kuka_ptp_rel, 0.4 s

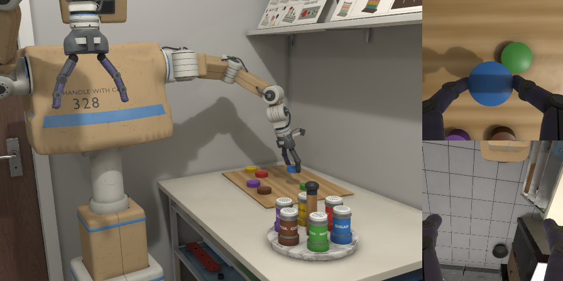R joints 141 -3 -120 69 -85 58 60, 394 -114 468, 0 0 -100, 0 100 0, 126, tips 0 -74 146, 0 74 147. L joints 96 124 -125 88 -47 -14 -138, 31 734 87, 5 30 -95, 98 -18 0, 47, tips 0 30 145, 0 -34 146. Torso joints 619. Base. Camera 1365 -340 568, -86 46 -21, 48 88 -4

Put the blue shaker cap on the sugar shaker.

R: PTP_REL {A1 0.16, A2 -0.01, A3 -0.04, A4 -0.02, A5 -0.10, A6 0.14, A7 -0.12}
L: PTP_REL {A1 0.43, A2 -7.21, A3 4.60, A4 10.63, A5 -7.52, A6 -5.87, A7 7.61}
L: GRIP(32.7)
